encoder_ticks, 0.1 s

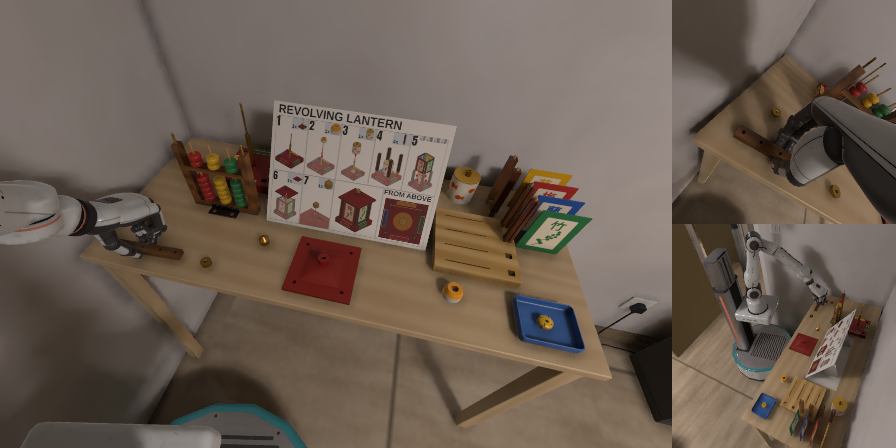R joints -25 5 131 -67 28 80, 543 161 23, 0 -1 -100, 98 -19 0, 19, tips 21 45 176, 33 84 178, 9 85 177, -14 57 87, -30 57 79. Torso joints 373. Camera 107 -293 622, 66 -1 -75, 2 -100 3
1758,2108,3534,1286,2372,2960,19,21,45,176,33,84,178,9,85,177,-14,57,87,-30,57,79,373

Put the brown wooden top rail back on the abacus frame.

1765,2074,3520,1363,2397,2856,4,23,62,171,32,74,175,9,77,174,-14,58,84,-30,58,76,373
